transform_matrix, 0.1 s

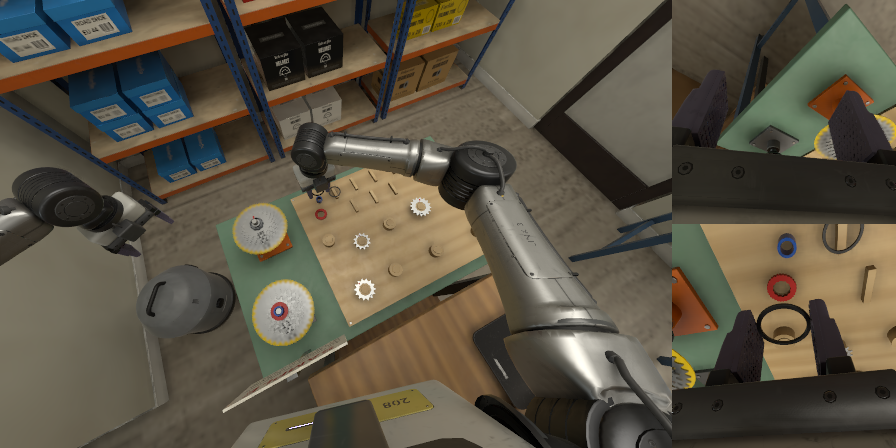R 547 -21 125, 0 0 -100, 24 -97 0, 40. L 460 380 203, 0 0 -100, 70 -71 0, 85. Base. Camera 215 -11 688, 35 -7 -93, -19 -98 0
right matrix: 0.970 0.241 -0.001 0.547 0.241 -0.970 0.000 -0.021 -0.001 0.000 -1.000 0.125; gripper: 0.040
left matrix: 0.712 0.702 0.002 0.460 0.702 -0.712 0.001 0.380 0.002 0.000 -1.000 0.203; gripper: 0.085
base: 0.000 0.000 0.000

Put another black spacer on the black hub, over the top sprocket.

right matrix: 0.970 0.242 -0.002 0.525 0.242 -0.970 0.000 0.027 -0.002 -0.001 -1.000 0.151; gripper: 0.030
left matrix: 0.712 0.702 0.002 0.460 0.702 -0.712 0.001 0.380 0.002 0.001 -1.000 0.203
